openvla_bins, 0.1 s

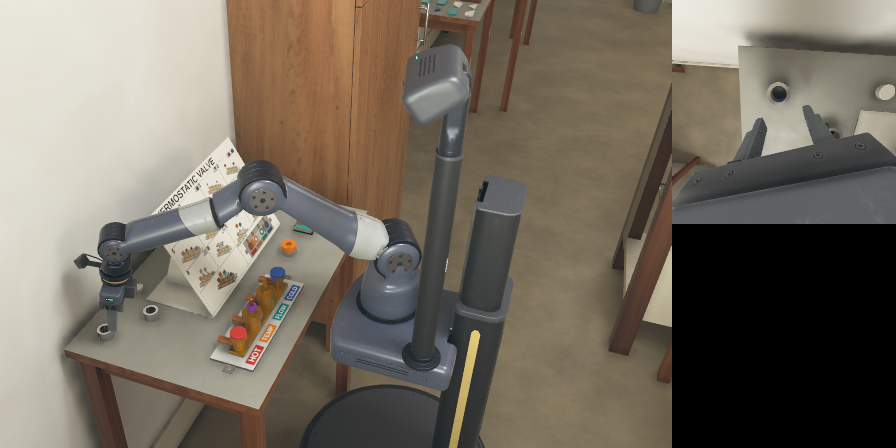R -517 217 1633, -18 79 58, -2 -59 81, 54. Base. Camera 1218, 3 -81 -59

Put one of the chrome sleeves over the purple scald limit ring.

121 131 131 128 124 128 125 128 128 128
